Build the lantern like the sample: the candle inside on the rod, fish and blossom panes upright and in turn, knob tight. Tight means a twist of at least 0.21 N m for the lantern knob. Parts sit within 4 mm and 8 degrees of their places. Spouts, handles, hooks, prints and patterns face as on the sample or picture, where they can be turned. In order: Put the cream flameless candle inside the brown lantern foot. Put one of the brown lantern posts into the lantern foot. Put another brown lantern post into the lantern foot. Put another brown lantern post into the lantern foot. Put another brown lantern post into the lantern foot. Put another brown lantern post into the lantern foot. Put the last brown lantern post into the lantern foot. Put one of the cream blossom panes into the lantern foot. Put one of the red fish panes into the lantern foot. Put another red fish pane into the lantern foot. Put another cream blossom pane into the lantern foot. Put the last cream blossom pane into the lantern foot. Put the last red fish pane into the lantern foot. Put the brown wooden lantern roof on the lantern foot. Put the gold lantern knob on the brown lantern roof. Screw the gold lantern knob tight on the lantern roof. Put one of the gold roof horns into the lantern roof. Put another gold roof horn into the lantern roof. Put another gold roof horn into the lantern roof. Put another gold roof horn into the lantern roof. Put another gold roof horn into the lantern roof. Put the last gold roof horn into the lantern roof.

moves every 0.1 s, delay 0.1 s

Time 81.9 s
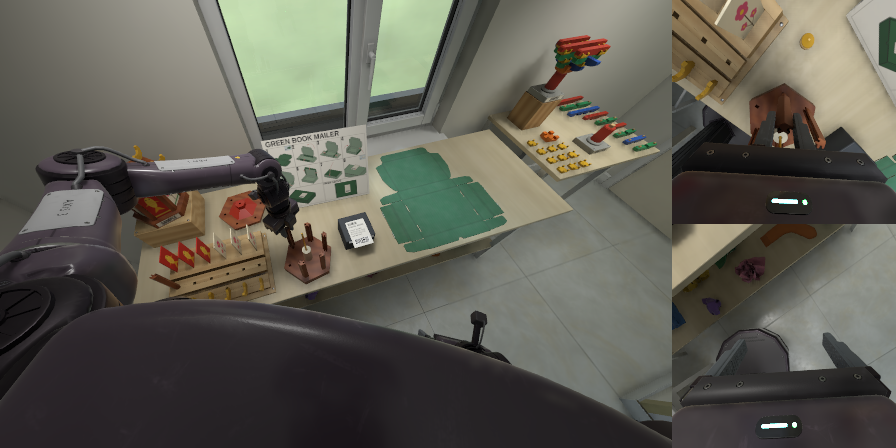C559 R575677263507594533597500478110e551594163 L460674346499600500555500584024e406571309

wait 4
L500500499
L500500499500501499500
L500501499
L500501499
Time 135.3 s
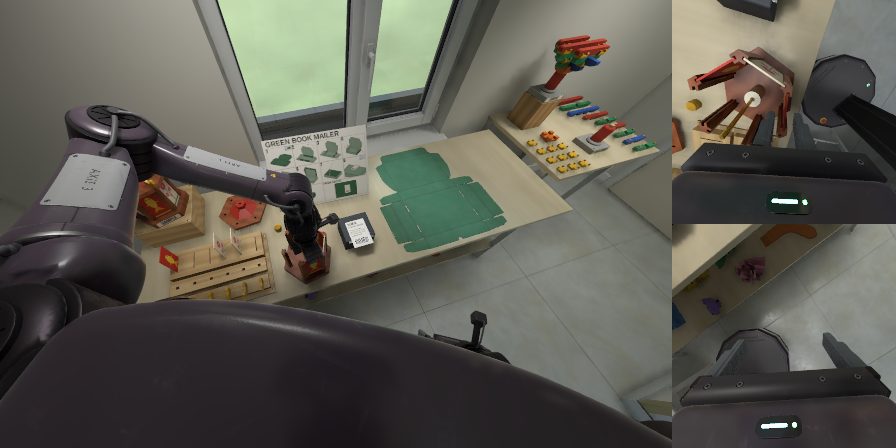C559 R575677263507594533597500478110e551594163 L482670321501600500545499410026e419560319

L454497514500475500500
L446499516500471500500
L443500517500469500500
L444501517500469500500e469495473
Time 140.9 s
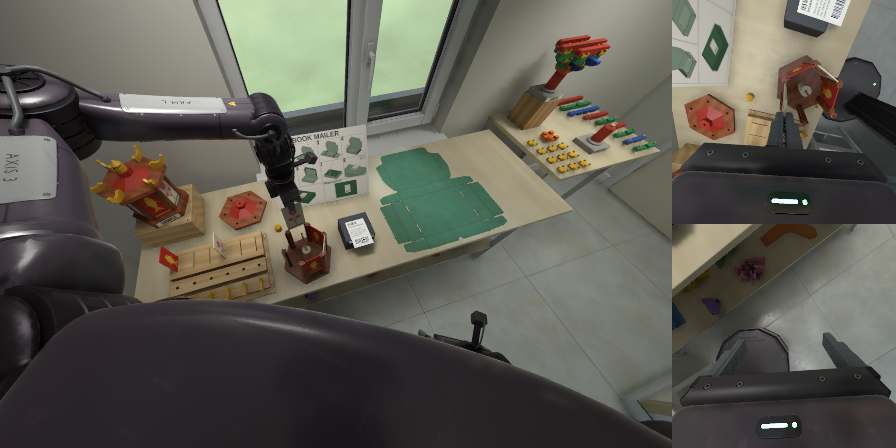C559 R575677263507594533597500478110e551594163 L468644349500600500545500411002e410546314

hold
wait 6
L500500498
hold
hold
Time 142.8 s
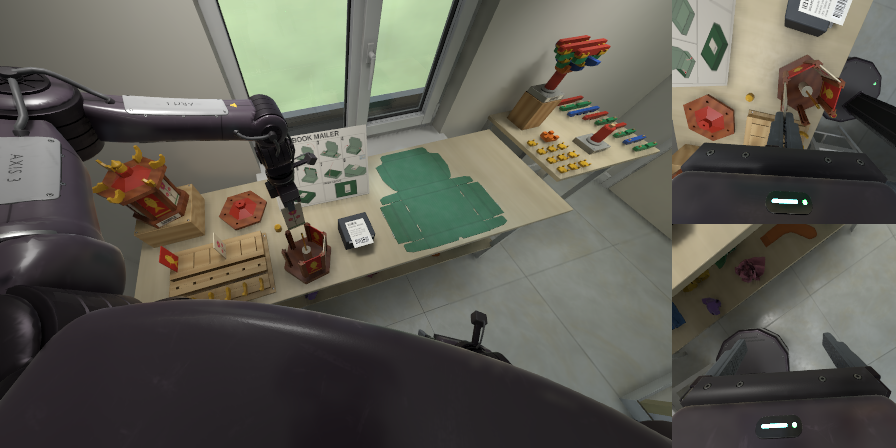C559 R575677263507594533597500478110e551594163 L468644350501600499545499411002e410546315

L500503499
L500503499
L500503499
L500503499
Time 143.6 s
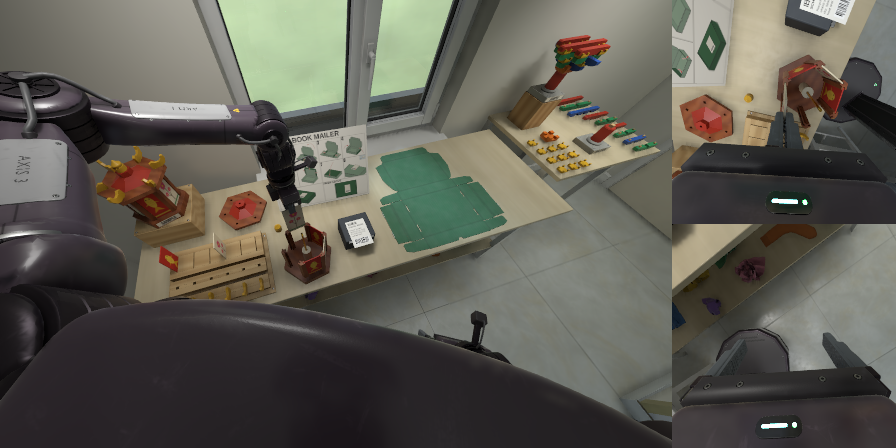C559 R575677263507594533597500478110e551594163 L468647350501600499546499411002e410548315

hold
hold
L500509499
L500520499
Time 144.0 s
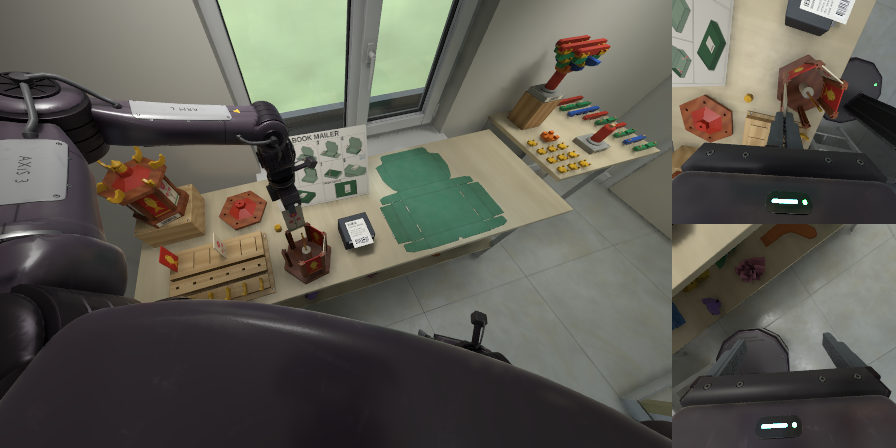C559 R575677263507594533597500478110e551594163 L468648350501600499546499411002e410548315

L501530498
L501536498
L500538499
L500536499
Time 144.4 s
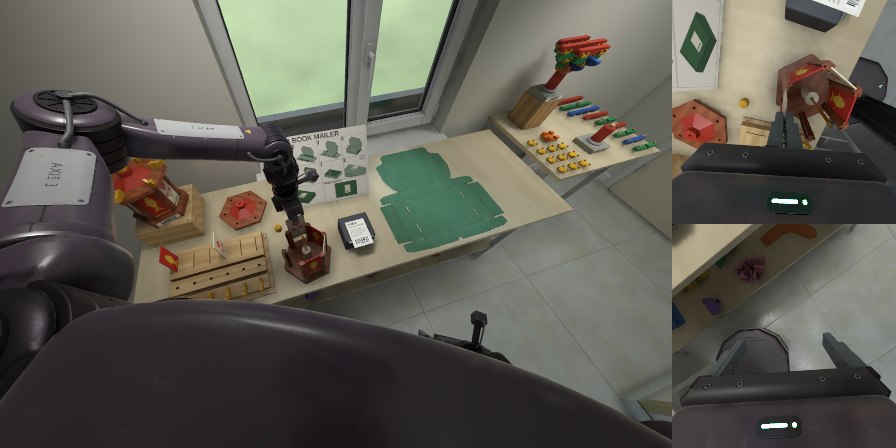C559 R575677263507594533597500478110e551594163 L468660350500600499546499411002e413554317

L500529499
L500522498
L500515498
L500510499
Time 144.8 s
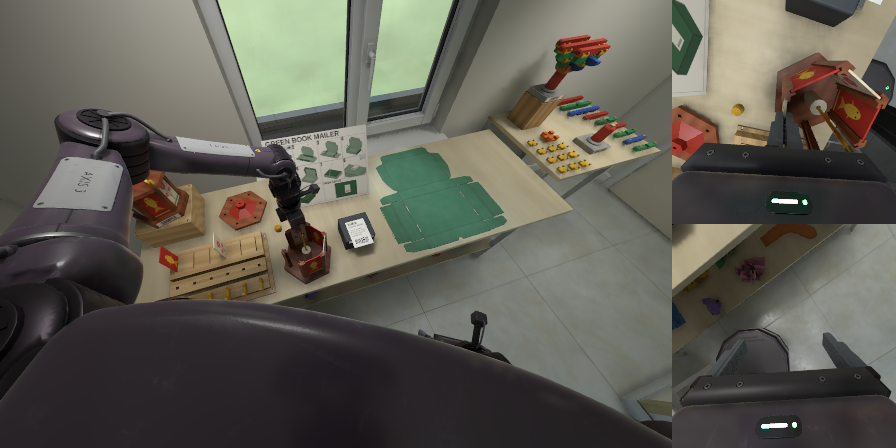C559 R575677263507594533597500478110e551594163 L468674350501600499546499411002e417561318

L500505499
hold
L500500499
hold
L500500499500500500524
hold
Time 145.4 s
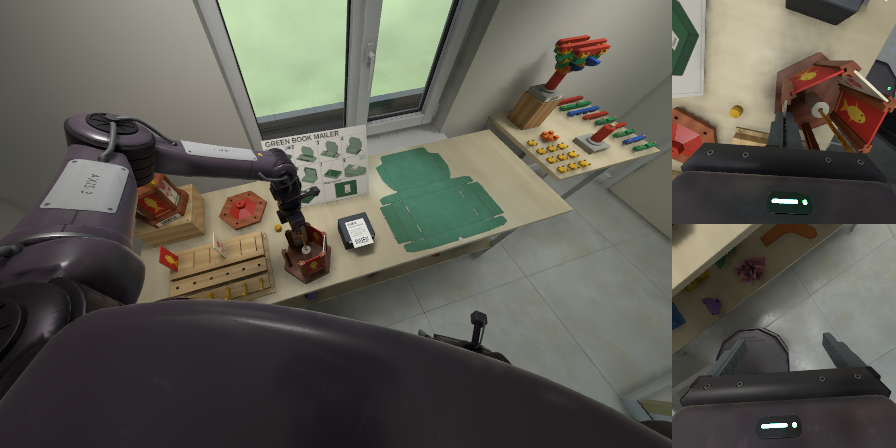C559 R575677263507594533597500478110e551594163 L468677350500600499546499411002e418562318

hold
hold
hold
hold
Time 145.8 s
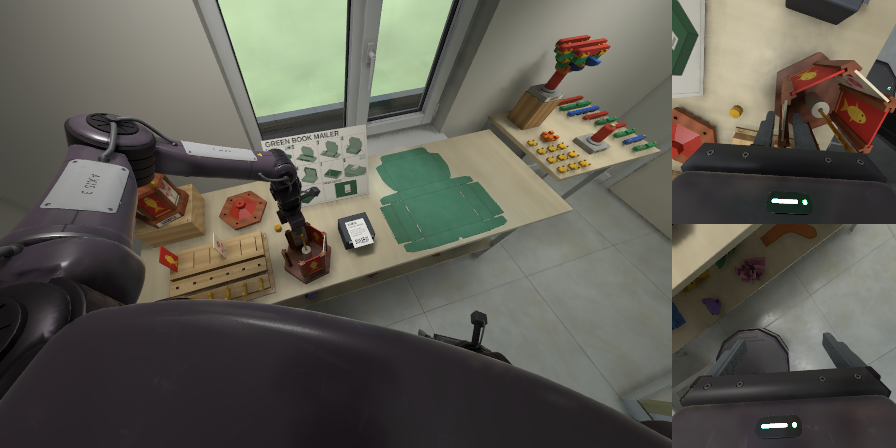C559 R575677263507594533597500478110e551594163 L468677350500600499546499411026e418563318

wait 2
L500489499
L500480499
L497480499500499500500
L492486498500496500500
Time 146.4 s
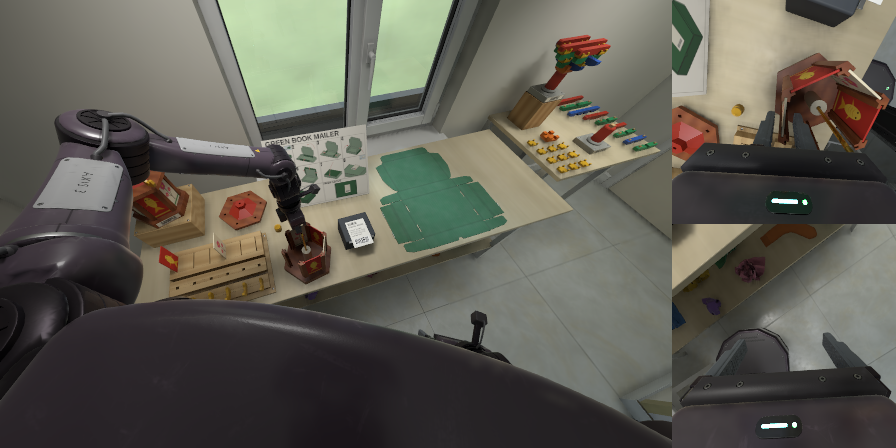C559 R575677263507594533597500478110e551594163 L468674350501600499546499411026e416560318

L481491496500489500500e484493492
L468494495500482500500e475494486
L455497494500476500500e467497479
L447499492500471500500e465498475
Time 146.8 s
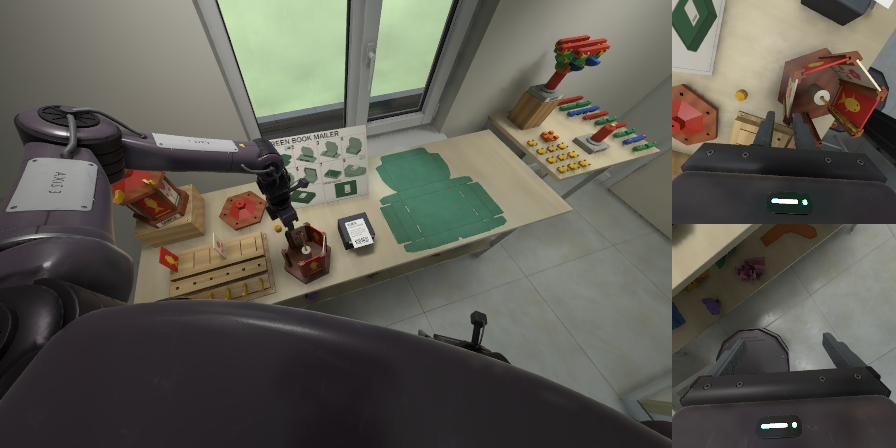C559 R575677263507594533597500478110e551594163 L459668349501600500559499419026e408558314

L444499492500469500500e467499473
L445500492500469501500
L445502491500469501500
L445502491500469500500
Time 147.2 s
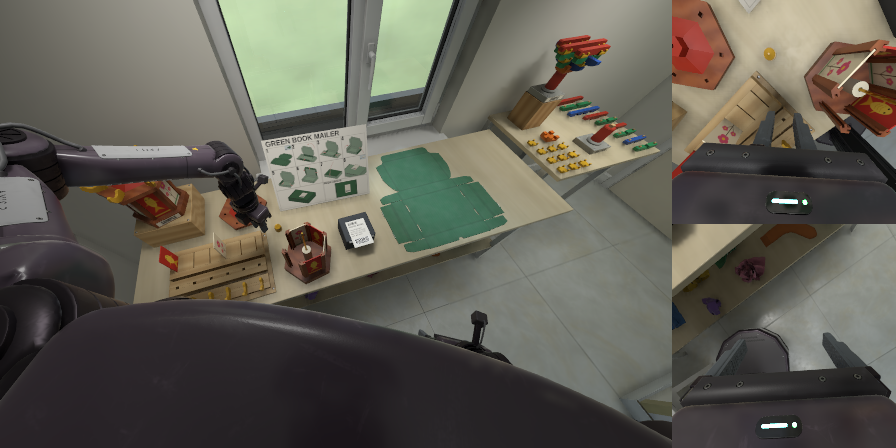C559 R575677263507594533597500478110e551594163 L439668346501600500586499449026e394557302

L444503492500469500500
L445504492500470501500
L449505492500472501500
L456506493500475500500
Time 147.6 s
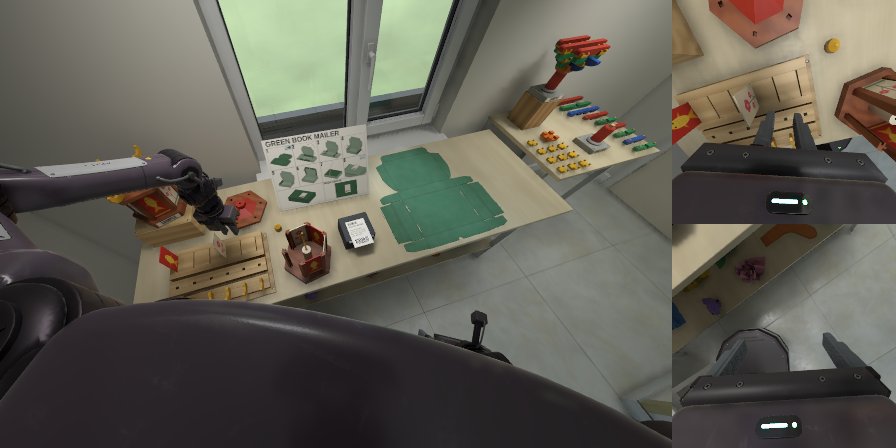C559 R575677263507594533597500478110e551594163 L414670343501600500600499494026e384557289

L468507495500481500500
L481508497500489500500
L492512498500495501500
L498516498
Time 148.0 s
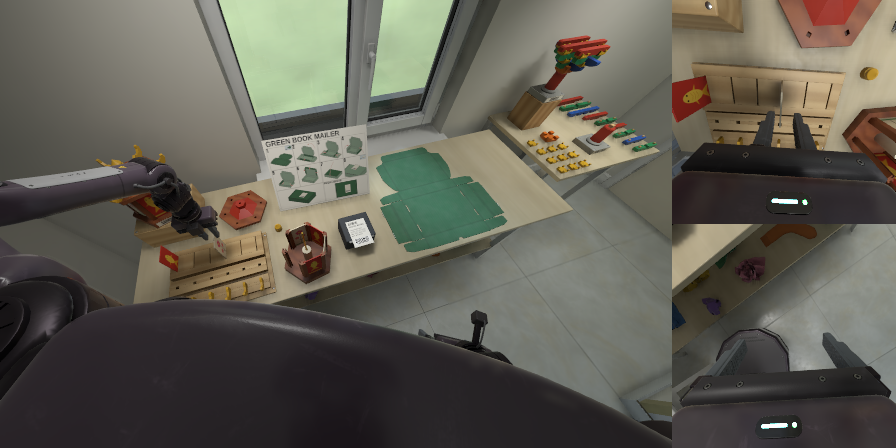C559 R576677264507594533597500478110e552595164 L397673341501600500596499528026e382558284

L501517499e506503509
L501515499e506503510
L501508499
L501502499
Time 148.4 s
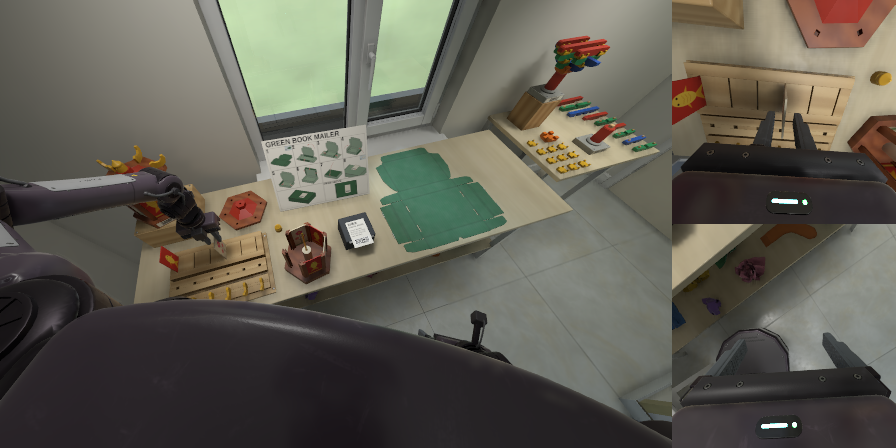C559 R576677263507594533597500478110e552595163 L395680341500600499595500530026e384560288

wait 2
L500499499500500500474
hold
L501499499
hold
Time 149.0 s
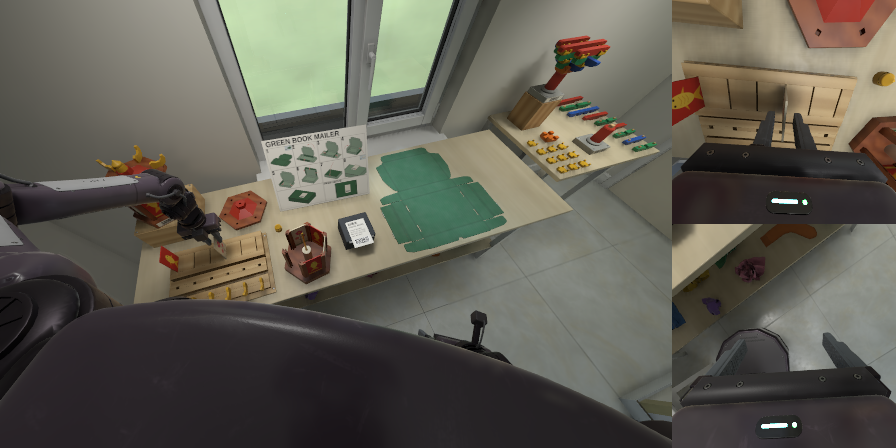C559 R576677263507594533597500478110e552595163 L395682341500600499595500530026e384560288

hold
hold
hold
hold
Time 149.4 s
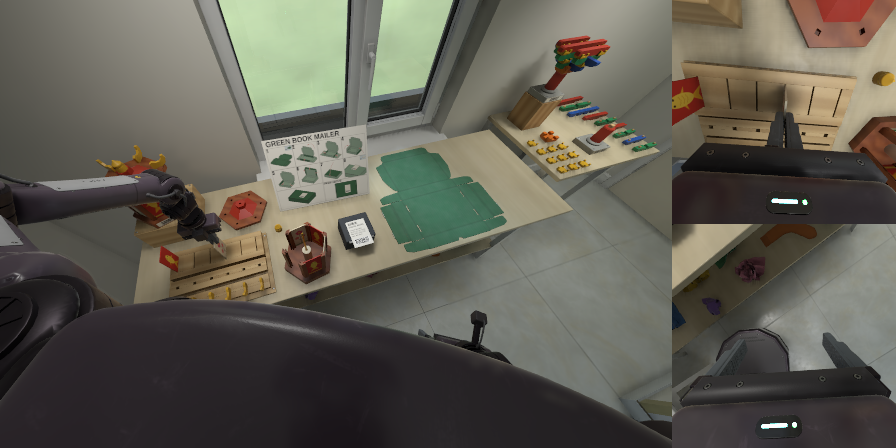C559 R576677263507594533597500478110e552595163 L396682341500600499595500530002e384560288

L500488499
L501477499
L503467498
L507460497500498500500
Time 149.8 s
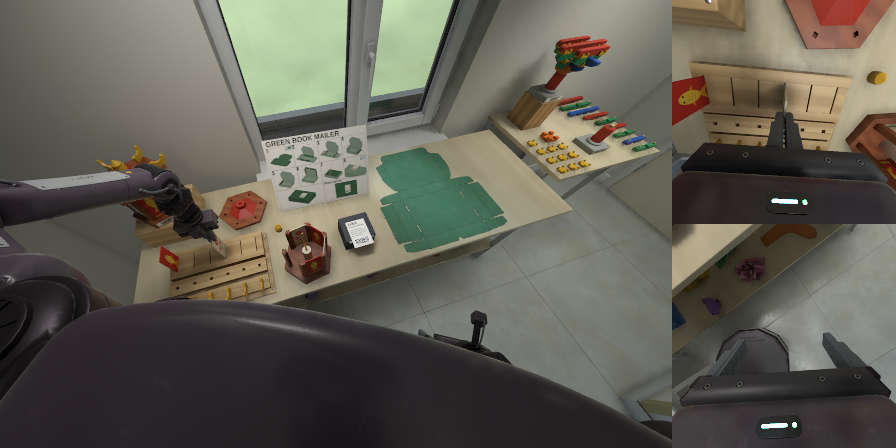C559 R576677263507594533597500478110e552595163 L396677341500600500595500530002e383559286

L517457495500495500500
L529458491500492500500
L542462488500489500500
L550467486499486500500
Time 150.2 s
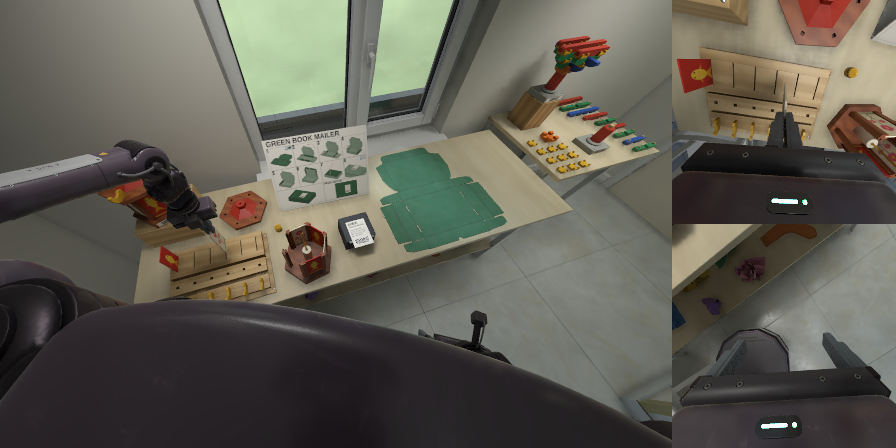C559 R576677264507594533597500478110e552595163 L405657338500600500592500539002e379555278

L555474485499485500500
L558479485500484500500
L559482484500484499500e511495524
L560484483499484499500e515494530
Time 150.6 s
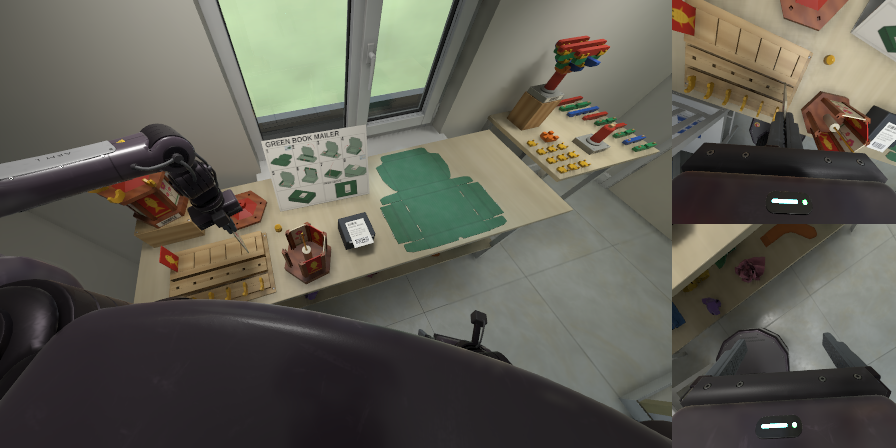C559 R576677264507594533597500478110e551595164 L429647332500600500581500559002e380554281

Re500500500 L560485483499483500500e520495534
Re500502500 L558486483500483500500e525495537
L554489485500485499500e528488535
L546493487500487499500e529483532
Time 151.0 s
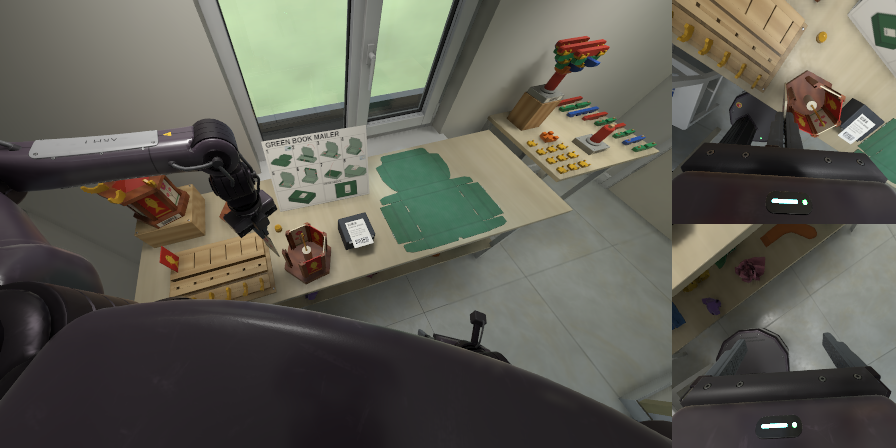C559 R575678264507594533597500478110e551595163 L455641325500600500564500577002e389552296

L531498491500491500500e525488524
L517503494500495500500
L507509497
L501513499
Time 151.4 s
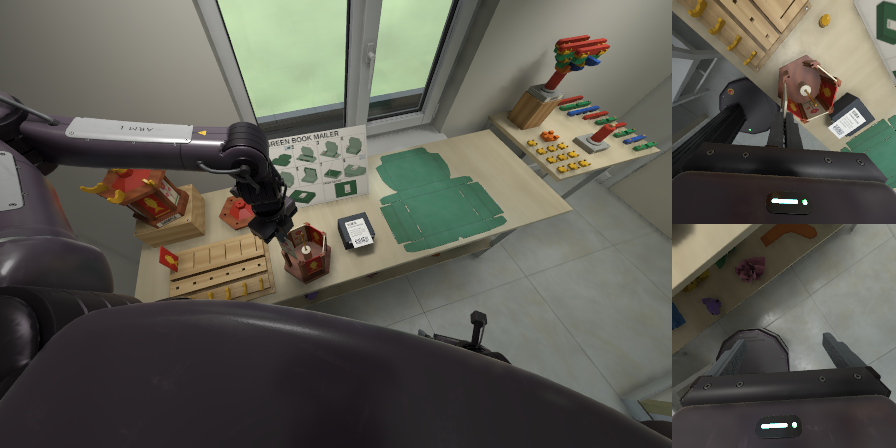C559 R575677263507594533597500478110e551594163 L466640322500600500555500583002e398547306

L499509499
hold
hold
hold
L500500499
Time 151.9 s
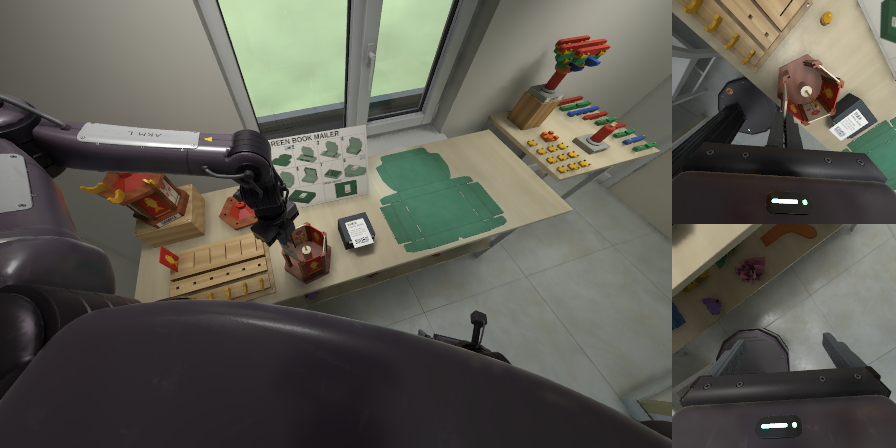C559 R575677263507594533597500478110e551594163 L466644322501600500555500583002e399549307

hold
hold
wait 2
L500500500499500500500
L500501501
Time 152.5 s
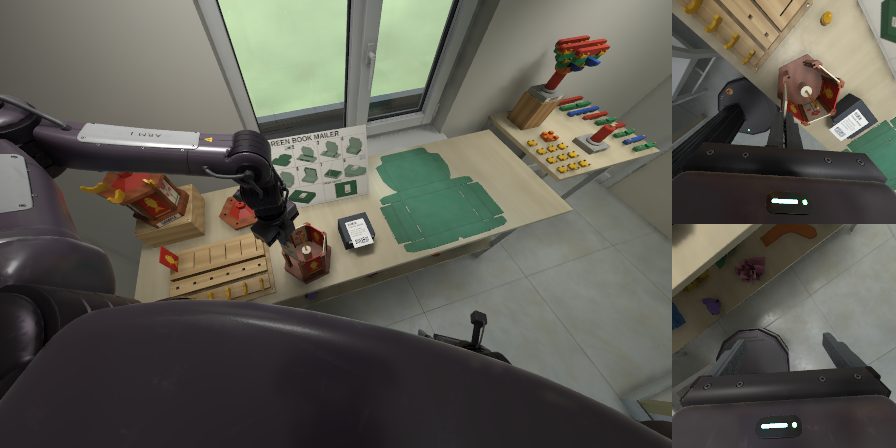C559 R575677263507594533597500478110e551595163 L466644322501600500555500583002e399549307

hold
L501502499
L501503499
L500504499
